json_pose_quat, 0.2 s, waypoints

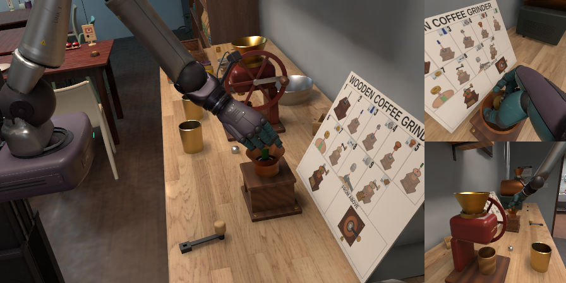R 583 -55 1081, 55 20 -81, 34 -94 0, 21, tips 17 22 124, 15 73 125, 6 44 75, -10 40 66, -21 39 59. Base. Camera 389 -912 1555, 6 88 -47, 98 -13 -12
{"arm": {"position": [0.583, -0.055, 1.081], "rotation": [0.053, -0.938, -0.163, -0.302], "gripper": 0.021, "thumb": [0.017, 0.022, 0.124], "index": [0.015, 0.073, 0.125], "middle": [0.006, 0.044, 0.075], "ring": [-0.010, 0.040, 0.066], "little": [-0.021, 0.039, 0.059]}, "base": [0.000, 0.000, 0.000]}

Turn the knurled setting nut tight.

{"arm": {"position": [0.567, -0.042, 1.081], "rotation": [0.060, -0.934, -0.183, -0.301], "thumb": [0.016, 0.021, 0.124], "little": [-0.021, 0.039, 0.060]}}
